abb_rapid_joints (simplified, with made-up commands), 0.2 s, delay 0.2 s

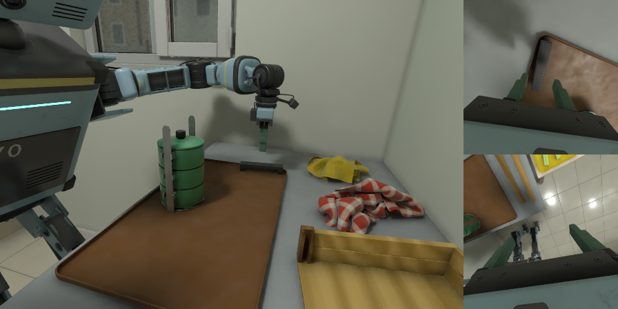R joints 15 138 46 101 138 -96 42, 418 -272 343, 0 0 -100, 0 -100 0, 110. L joints 141 64 -106 87 -82 91 40, 541 445 97, 0 0 -100, 29 -96 0, 50. Torso joints 320. Base. Camera 774 -280 324, -40 85 -33, 90 44 3
T_ROB_R: MoveAbsJ [15.2,138.0,46.3,101.5,138.4,-96.1,41.6], v10, fine, tool0;
T_ROB_R: g_MoveTo 110.0;
T_ROB_L: MoveAbsJ [140.6,63.5,-105.8,87.3,-81.9,90.6,39.8], v10, fine, tool0;
T_ROB_L: g_MoveTo 50.0;
Set_torso [320.2];
Set_base [0.0,0.0,0.0];

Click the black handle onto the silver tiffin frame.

T_ROB_L: MoveAbsJ [138.6,63.5,-106.2,87.2,-83.1,88.5,39.9], v40, fine, tool0;
Set_base [0.0,-0.1,0.0];
